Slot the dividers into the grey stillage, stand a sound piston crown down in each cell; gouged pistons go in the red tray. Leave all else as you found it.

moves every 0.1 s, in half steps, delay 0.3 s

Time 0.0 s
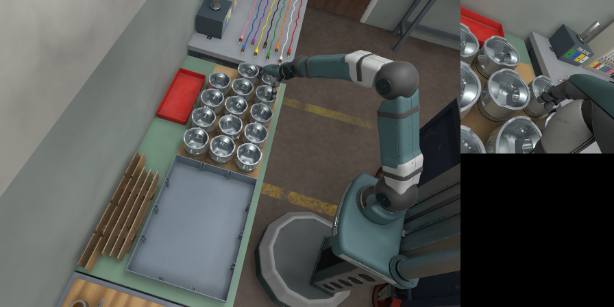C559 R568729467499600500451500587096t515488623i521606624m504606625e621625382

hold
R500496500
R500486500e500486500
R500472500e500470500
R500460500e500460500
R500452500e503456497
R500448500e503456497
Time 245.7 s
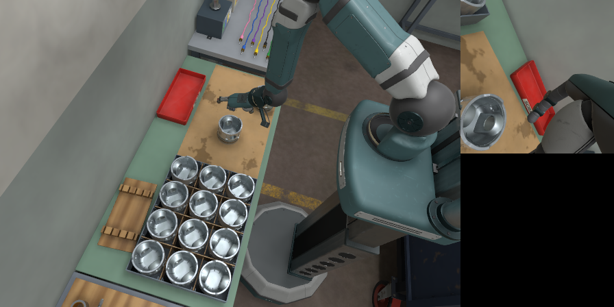C559 R535718424515590541403506522081t515499624i521565626m504625621e555579401

R500548500e499548501
R500552500e497552503
R500546500e499546501
R500538500e500540500
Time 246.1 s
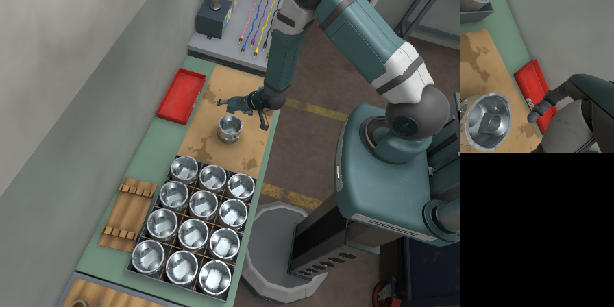C559 R535723424515590541403506522081t515499624i521565626m504625621e555584401

R500536500e500536500
R500530500e501530499
R500518500e504518496
hold
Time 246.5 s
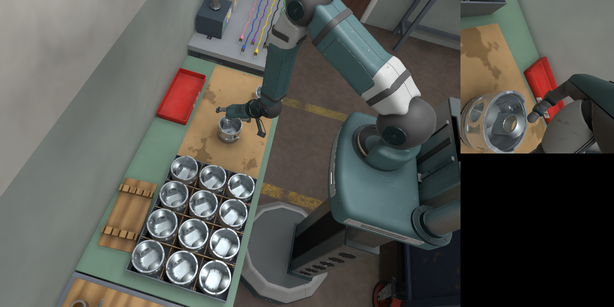C559 R535733424515590541403506522081t515499624i521565626m504625621e555594401

hold
hold
hold
R500504500
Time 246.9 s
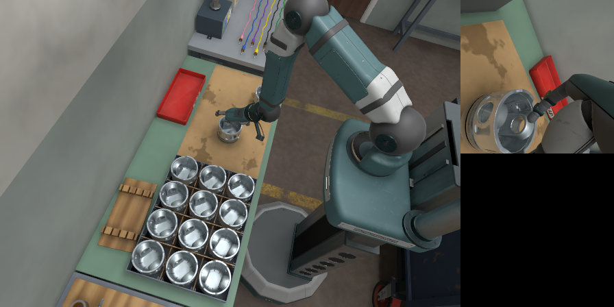C559 R535738424515590541403506522081t515499624i521565626m504625621e555599401

R497524500
R496544498
R497554500
R499550499
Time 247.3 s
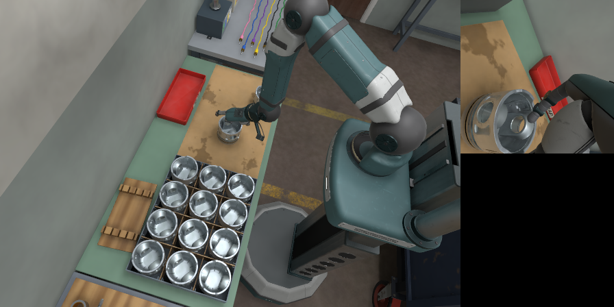C559 R535738424515590541403506522081t515499624i521565626m504625621e555599401

R500530497
R500510500
hold
hold
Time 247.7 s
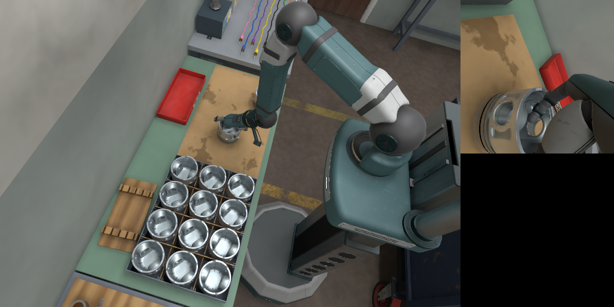C559 R534748424514590541403506522081t515499624i521565626m504625621e553609403

Rt500506500i500505500m500475504
Rt500512500m500469504
Rt500511500m500486503
Rt499504500i500496499m500495501
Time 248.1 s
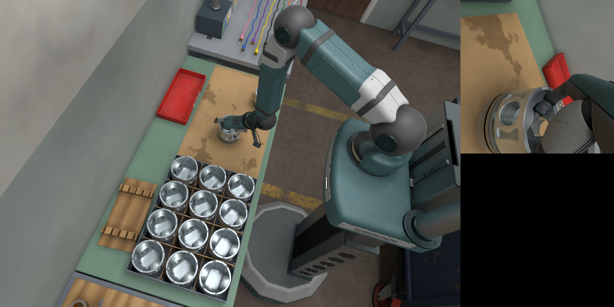C559 R534750424514590541403506522080t515499624i521565626m504624622e553611403

Rt500515500i500489497m500491501
Rt500525499i500483495m500486502
R500498500t501529498i500485495m501484502
Rt501529497m501482503
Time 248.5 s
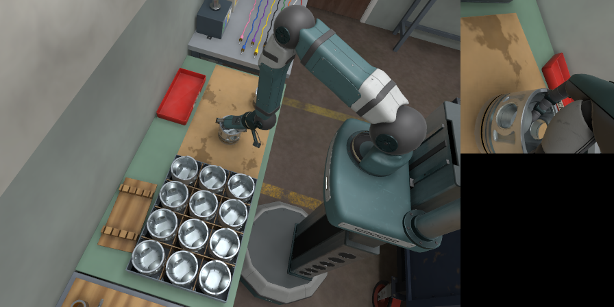C559 R534750424514590541403506522071t516503624i521566625m504613624e552611403

Rm501480503
Rt500526497
R497496500m501478503
R497484500
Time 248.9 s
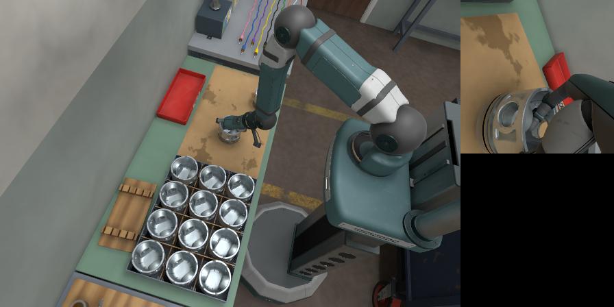C559 R535750424515590540403506522060t516507625i521549620m504615623e553611403

R497466500
R499434499
R497400500
R488398511
R475414526t496525497
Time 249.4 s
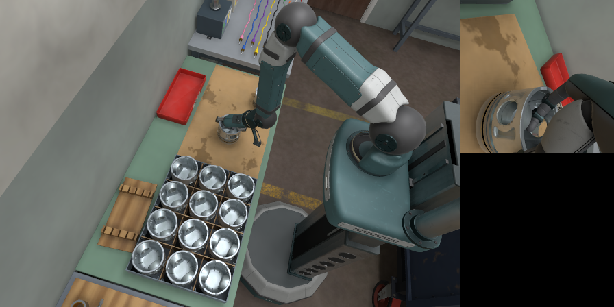C559 R534747424515590540403506521059t518507625i521548620m504615623e553608403

R452436554500502500500
R431454579
R417472592501502501500
R409488599
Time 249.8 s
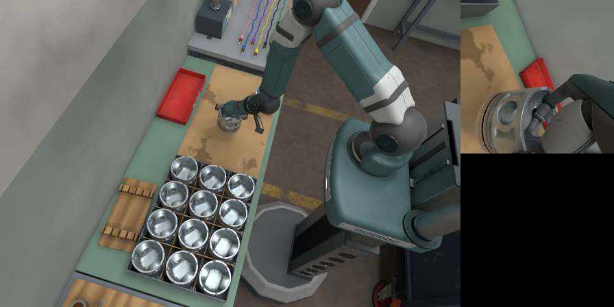C559 R532728427515590541403506521059t518507625i521548620m504615623e558589398

R406496602501502501500
R406496602
R406496599503502503500
R408500598
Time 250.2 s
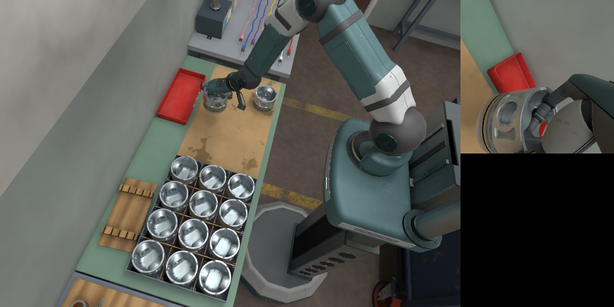C559 R515722447516590540403507523059t517507625i521548620m504615623e559590399

R421514583
R438530562t496525497m501477503
R462548535
R482558513
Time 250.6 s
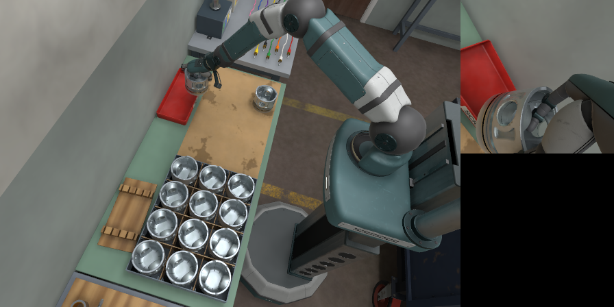C559 R494723469516590539403507524059t517507625i521548620m504615623e555605404

R494550500
R499534496
R500514497
hold
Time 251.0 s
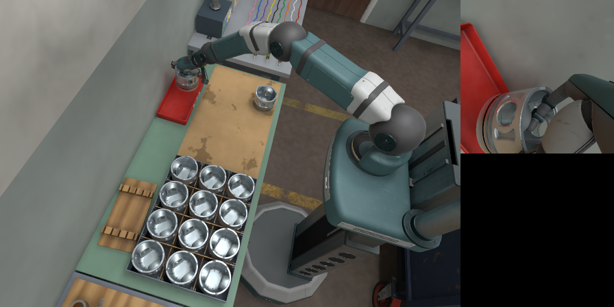C559 R486734479516590540403507524059t516507625i521548620m505615623e553626406

R499494499
hold
hold
R497496497
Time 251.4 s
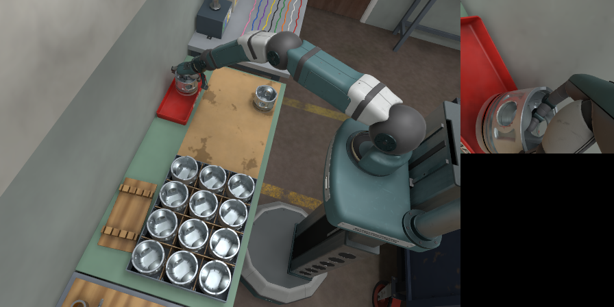C559 R485739479516590540403506524059t516507625i521548620m506615623e553631406

R496496498
R494498497
R493498498
R496502498
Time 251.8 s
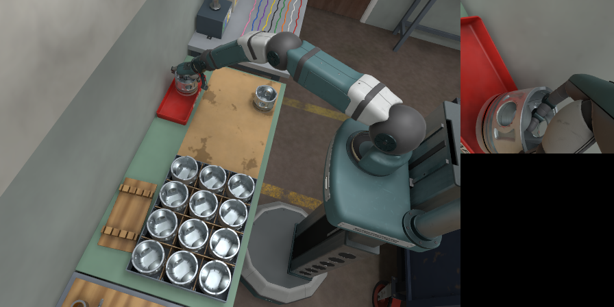C559 R485739479516590540403506524059t516507625i521548620m505615623e553632406

R500508497
R501522499499502501500
R499532501497504503500
R499532501497504503500
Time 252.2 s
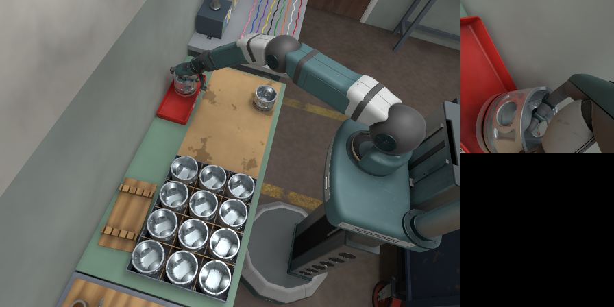C559 R484741479515590540403506524059t516507625i521548620m505615623e553634406

R500520500
R500508500500502503500
hold
hold
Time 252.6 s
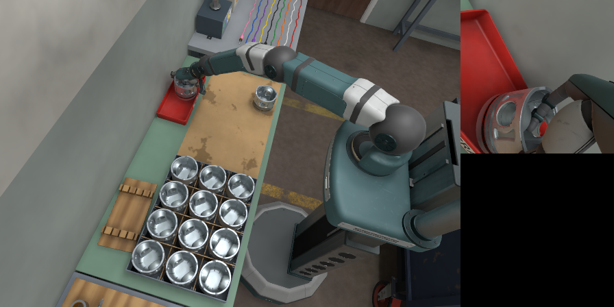C559 R484748479516591538404506526059t516507625i521548620m505615623e554643405

hold
Rt501487500i500513505m500510497
Rt502485499m500514494
R500498497t503482498i500513504m500514494
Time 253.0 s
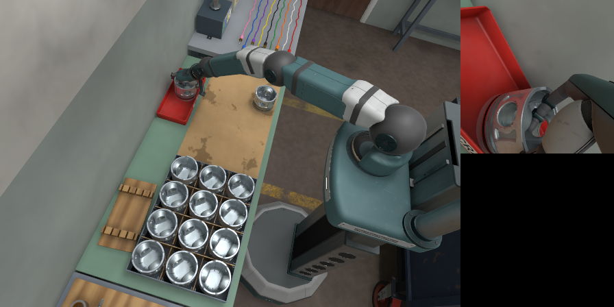C559 R484749479516591538404505527060t515507625i521548620m505615623e554645405

R501506499499500499500t501492498i500507502m500508497
Rt499502500m499499502
Rt498507500m499496503
Rt498506501
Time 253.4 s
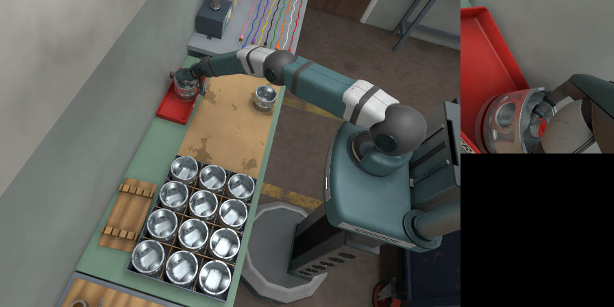C559 R484749479515591538404505527085t517494624i521561624m505627618e554645405

Rt499504501
hold
Rt500501500m500499501
hold
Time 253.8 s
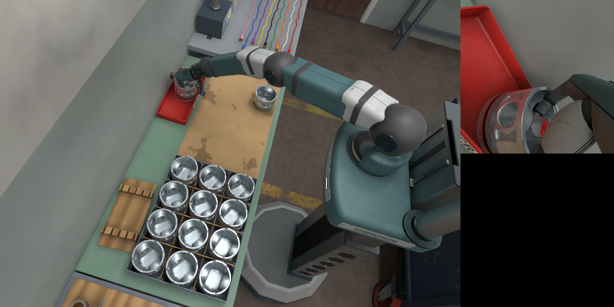C559 R484750479516591537404506527083t516497624i521565626m505626620e554646405

hold
R501482499
R501462499
R507436499500502500500
R521422497499506501500
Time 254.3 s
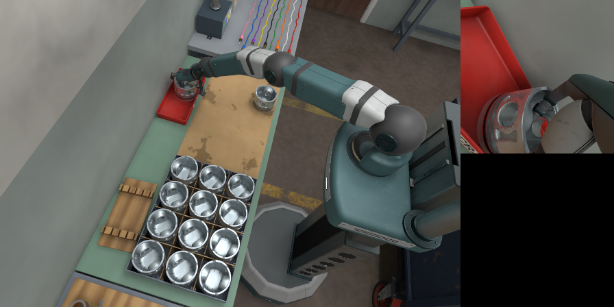C559 R484750479516591537404506527081t515499625i521565626m505625621e554646405

R554436497494514503500
R588466493491522505500
R615488490488530508500
R631496489487536509500
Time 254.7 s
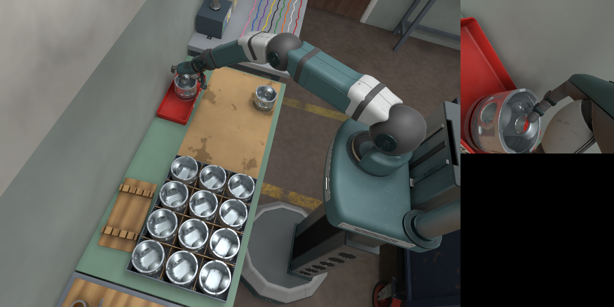C559 R486737479516592537404505529081t515499624i521565626m505625621e553629406

R638500488485540511500
R641500488485540511500
R641502488487542509500
R642502489487542509500
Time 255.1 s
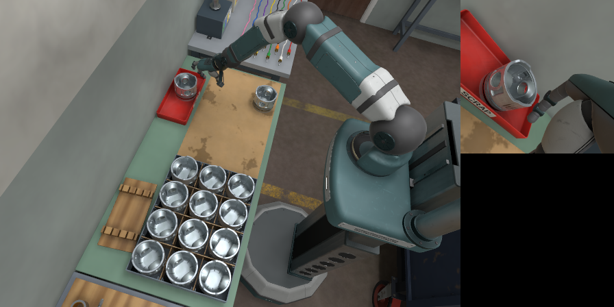C559 R509733476517595526412502548081t515499624i521565626m505625621e561610410

R642502489488544511500
R642504489490546512500
R632508490491542511500
R615514492493536507500
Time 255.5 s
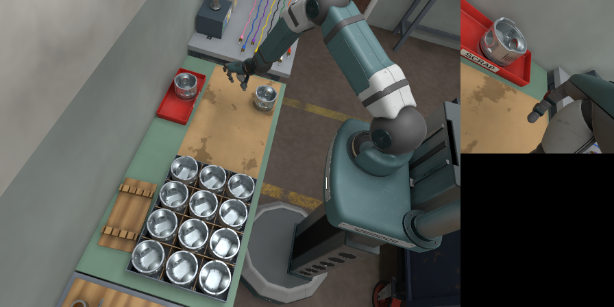C559 R539733472514598512431501573081t515499624i521565626m505625621e573600415

R581522494496524504500
R545526496499512501500
R520516501
hold
